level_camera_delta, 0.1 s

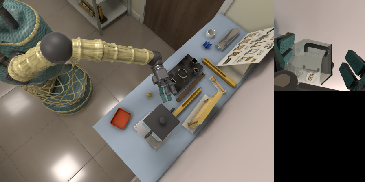R 208 818 255, 31 0 -95, -5 -100 -1, 103. Base. Camera 1091, 5 94 33, 100 -5 0

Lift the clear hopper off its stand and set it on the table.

R510503495498498505500 B500500500
